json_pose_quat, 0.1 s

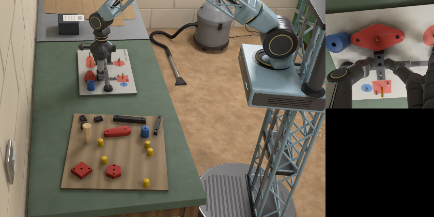R 786 -160 909, 0 0 -100, 8 -100 0, 18, tips 0 -22 176, 30 112 167, 0 19 179, -30 111 168. Base. Camera 540 1535 2031, -3 -79 -61, -100 -3 9
{"arm": {"position": [0.786, -0.160, 0.909], "rotation": [0.000, 0.999, 0.039, 0.000], "gripper": 0.018, "thumb": [0.000, -0.022, 0.176], "index": [0.030, 0.112, 0.167], "middle": [0.000, 0.019, 0.179], "ring": [-0.030, 0.111, 0.168]}, "base": [0.000, 0.000, 0.000]}

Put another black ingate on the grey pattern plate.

{"arm": {"position": [0.787, -0.160, 0.904], "gripper": 0.003, "thumb": [0.000, -0.019, 0.175], "index": [0.030, 0.118, 0.163], "middle": [0.000, 0.013, 0.177], "ring": [-0.030, 0.118, 0.162]}}
